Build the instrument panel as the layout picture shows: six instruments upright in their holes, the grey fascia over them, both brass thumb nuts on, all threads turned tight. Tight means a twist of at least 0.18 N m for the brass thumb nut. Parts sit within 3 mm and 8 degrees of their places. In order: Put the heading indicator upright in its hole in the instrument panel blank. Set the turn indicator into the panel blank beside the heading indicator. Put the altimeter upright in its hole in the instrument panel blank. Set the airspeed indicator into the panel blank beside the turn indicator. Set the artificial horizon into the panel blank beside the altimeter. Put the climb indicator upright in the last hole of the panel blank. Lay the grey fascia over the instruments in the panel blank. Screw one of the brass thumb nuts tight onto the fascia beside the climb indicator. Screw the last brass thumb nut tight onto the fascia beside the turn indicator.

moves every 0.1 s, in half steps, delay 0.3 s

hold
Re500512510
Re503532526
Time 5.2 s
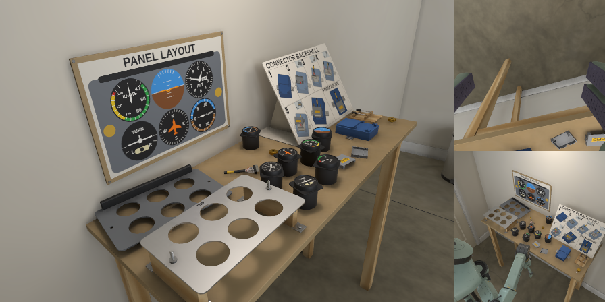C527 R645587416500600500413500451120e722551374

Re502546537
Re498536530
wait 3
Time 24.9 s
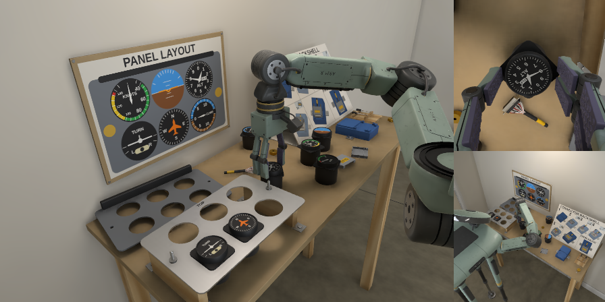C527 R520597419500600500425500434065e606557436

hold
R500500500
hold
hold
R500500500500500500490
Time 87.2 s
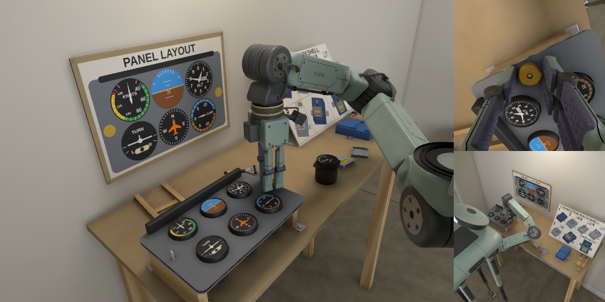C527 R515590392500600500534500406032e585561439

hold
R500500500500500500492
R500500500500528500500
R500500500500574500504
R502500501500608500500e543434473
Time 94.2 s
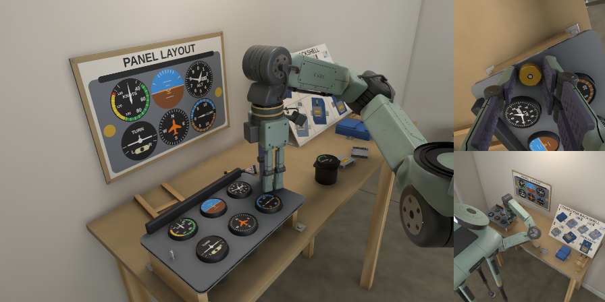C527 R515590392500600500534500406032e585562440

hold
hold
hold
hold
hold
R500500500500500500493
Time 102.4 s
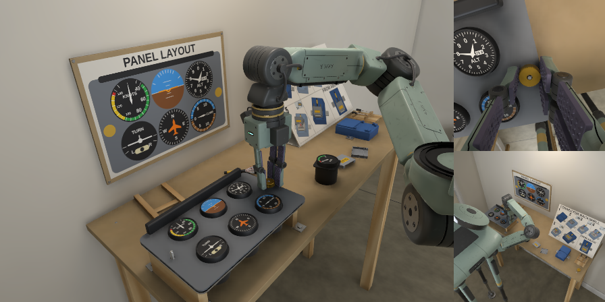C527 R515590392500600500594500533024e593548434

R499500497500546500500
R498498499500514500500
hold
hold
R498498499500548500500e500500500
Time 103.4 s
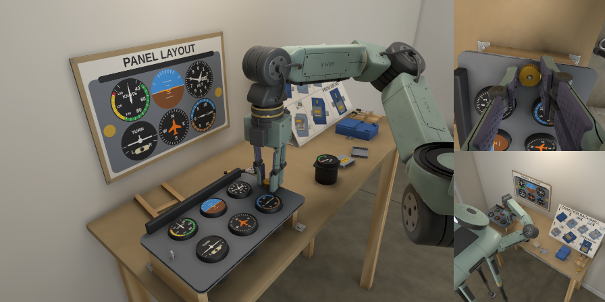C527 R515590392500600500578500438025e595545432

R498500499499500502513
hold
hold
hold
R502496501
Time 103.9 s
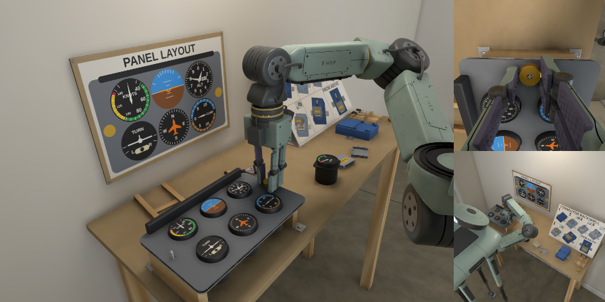C527 R515590392500600500574500433028e596543430

R500478500
R500458500
R501452498
R500458500
R500474500
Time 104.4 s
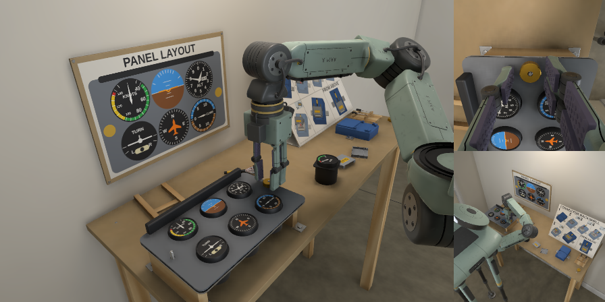C527 R515587392500600500574500433038e596542430

hold
hold
hold
B500497500
B502490500
B504481499
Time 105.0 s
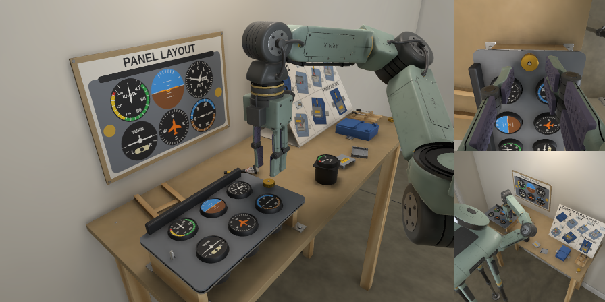C527 R515580392500600500574500433037e596539428

B506472499
B507468499
B507467499
B507472499
B505480499
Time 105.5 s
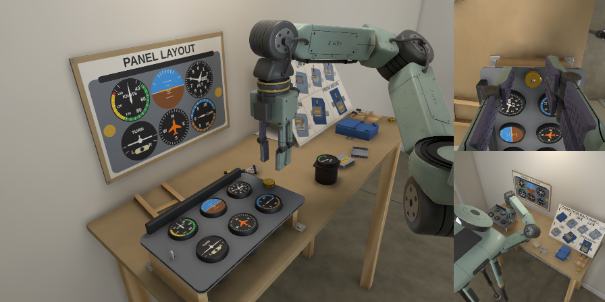C527 R520580400500600500574500433037e600539434

B502491500
hold
hold
hold
hold
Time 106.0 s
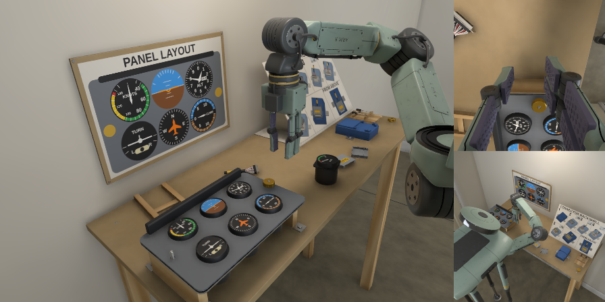C527 R526580410500600500574500432037e606539445

hold
hold
R527500524500494500500
R557500552500488500500
R584500576500484500500e586560516
R598502589500480500500e601568509
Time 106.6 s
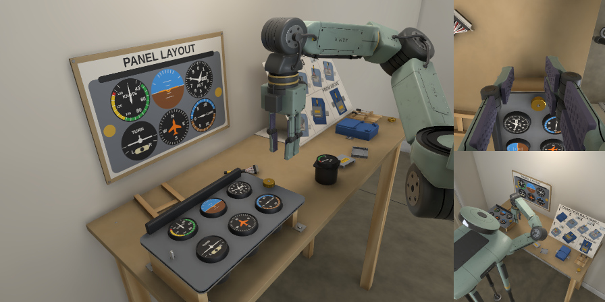C527 R526580409500600500574500432037e606539445

R604502593500478500500e614550484
R606500595501478498500e618524458
R606500595501478498500e613506441
R604500593501478498500e603496430
R607500597501476498500e589490426
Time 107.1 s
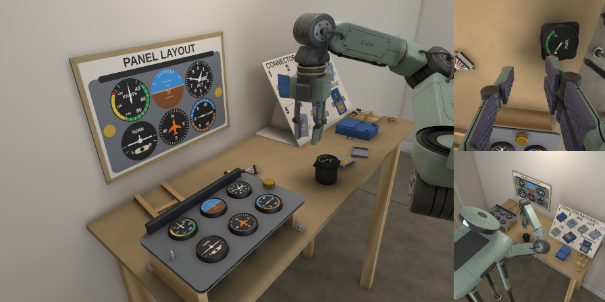C527 R547580429499600500583501444037e630552446

R607500597501476498500e572490430
R605500596501478498500e554498444
R605500596501478498500e542502455
R607500597501478498500e531502465
R608500598501478498500e522496472
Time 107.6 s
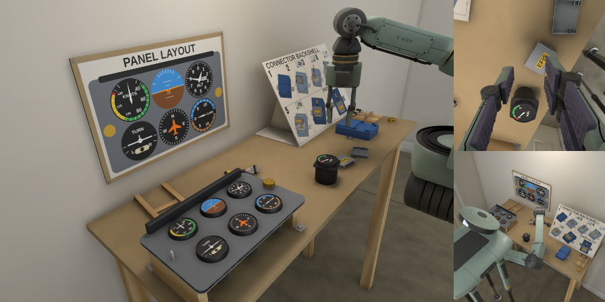C527 R577580456499600499594501465037e658553427

R605502596503478499500e513498482
R607500597503478499500e507508497
R607502597503478499500e497504505
R604502598501478498500e486492510
R606500599502476497500e479492518
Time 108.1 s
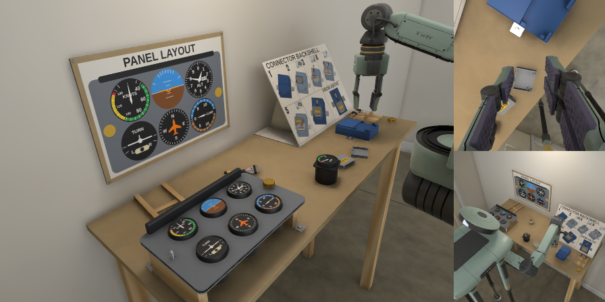C527 R602580478499600499598501482038e663554421

R602504594504478498500
R599524590504480498500
R587546580503482499500
R560572559501486498500
R536590537502492497500
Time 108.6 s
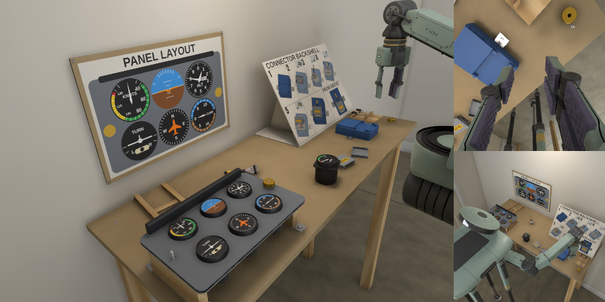C527 R630581503499600499600501502037e659554426

R516588520
R506574509503498499500
R501542503
hold
hold
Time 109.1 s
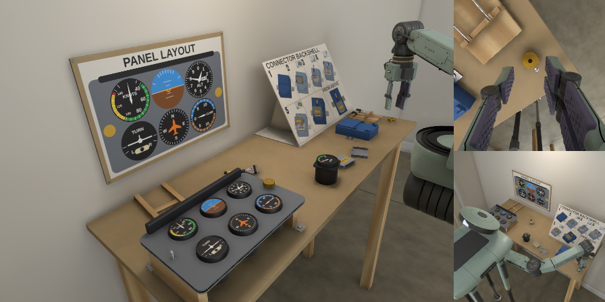C527 R645601517500600499599500513037e659566431

hold
R498518499
R498532499
R499528497
R500510500
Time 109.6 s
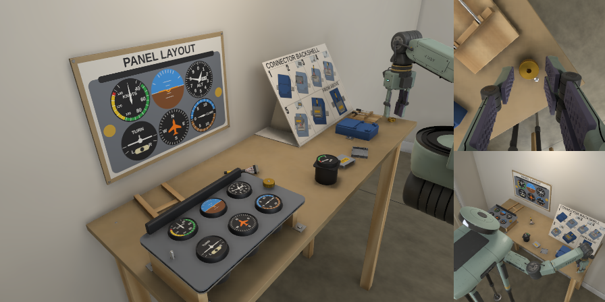C527 R645605517500600500599500513037e660567431

hold
hold
R500500500500500500479
hold
hold
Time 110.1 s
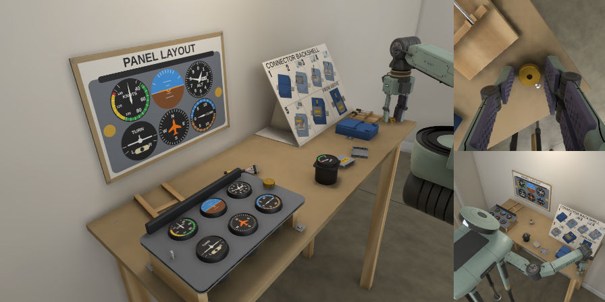C527 R645609517500600500599500513037e661569430

hold
hold
hold
hold
hold
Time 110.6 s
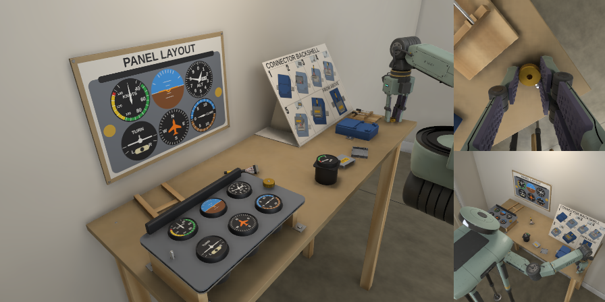C527 R645609517500600500599500513025e661569430

R500494500500500500490
R500464500
R498428499500498500500
R489398488500490500500
R474384474501480498500
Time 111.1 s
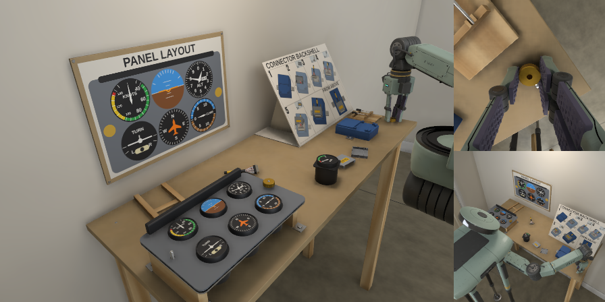C527 R645609517500600500599500513024e661569430

R447398448501458498500
R423430426500438500500
R410466411497424501500e525482459
R404490405497418501500e525484459
R400500400497416501500e524494465
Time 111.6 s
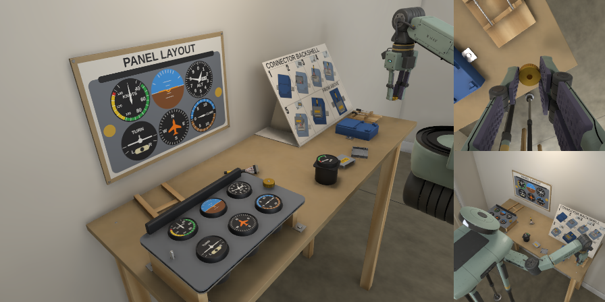C527 R637583509501600501594499535024e659555427

R402502401496418502500e518506483
R402502401496416502500e510502487
R402502404496418502500e502500497
R399500401497418501500e493494503
R397502400497416501500e488496516
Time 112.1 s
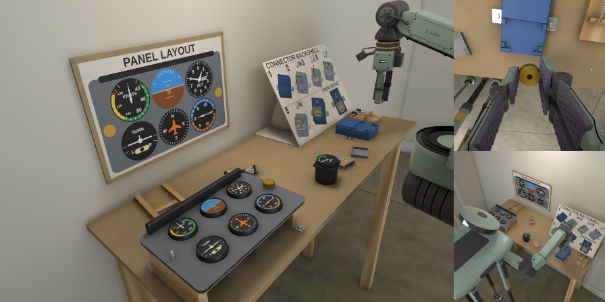C527 R611580484501600501546499589024e664553419

R397502400497414501500e482504529
R401502402496416502500e471510543
R402502404496418502500e458508552
R399500401497416501500
R401500402497418501500
